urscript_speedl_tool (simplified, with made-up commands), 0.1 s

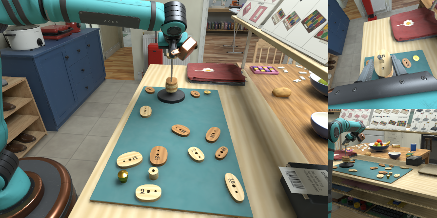R 37 233 858, 3 68 73, 100 0 -4, 49. Camera 461, 0 52 86, 100 0 0

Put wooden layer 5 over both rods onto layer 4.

speedl(in_tool([-0.172, 0.001, 0.157, 0.02, 0.02, 0.01]), a=5)
rq_move(167)
